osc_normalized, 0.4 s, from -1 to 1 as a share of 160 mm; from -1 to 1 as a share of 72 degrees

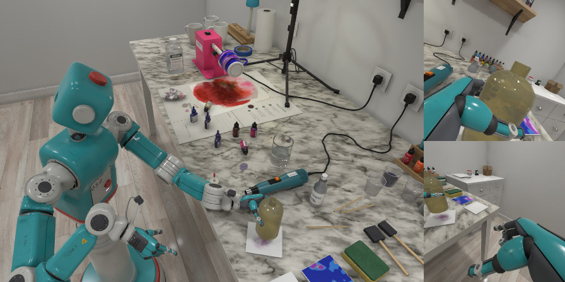R 400 -117 121, 35 62 -70, 87 -50 0, 42, tips 10 -5 82, 10 65 83, 4 29 49, -6 26 44, -14 25 40. L 606 67 114, 89 -43 -15, -45 -89 -8, 54, tips 13 9 81, 13 -55 83, 2 -54 85, -8 -56 81, -18 -55 72. Camera 656 -434 759, -31 71 -64, 91 40 0

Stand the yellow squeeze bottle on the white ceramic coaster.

[0.000, 0.000, 0.000, 0.000, 0.000, 0.000, -0.32, 0.000, 0.000, 0.000, 0.000, 0.000, 0.000, 0.000, 0.000, 0.000, 0.000, 0.000, 0.000, 0.000, 0.000, 0.000, -0.001, -0.008, -0.168, 0.000, 0.000, 0.000, -0.24, 0.000, 0.000, 0.000, 0.000, 0.000, 0.000, 0.000, 0.000, 0.000, 0.000, 0.000, 0.000, 0.000, 0.000, 0.000]
